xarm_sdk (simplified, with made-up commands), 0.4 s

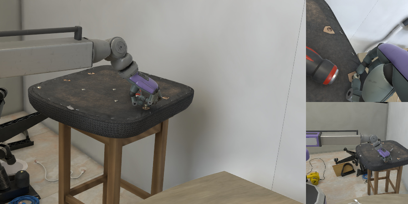R 553 728 203, -3 9 -100, 94 33 0, 0, tips 18 34 103, 19 61 104, 7 33 79, -8 30 71, -18 30 63. Camera 964 -712 783, -24 90 -35, 96 28 7
arm.set_servo_cartesian([553.3, 728.4, 203.3, -179.9, -5.3, 109.4])
arm.set_gripper_position(0)
arm.move_thumb(17.9, 33.8, 102.8)
arm.move_index(18.8, 60.7, 103.5)
arm.move_middle(6.8, 33.3, 78.7)
arm.move_ring(-8.5, 29.6, 71.3)
arm.move_little(-18.3, 30.4, 63.3)

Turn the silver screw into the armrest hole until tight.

arm.set_servo_cartesian([557.3, 729.6, 203.8, -180.2, 5.4, 164.8])
arm.set_gripper_position(16)
arm.move_thumb(17.9, 32.2, 103.8)
arm.move_index(18.2, 62.9, 103.9)
arm.move_middle(6.8, 34.8, 84.6)
arm.move_ring(-8.2, 30.6, 74.3)
arm.move_little(-18.0, 32.4, 68.0)
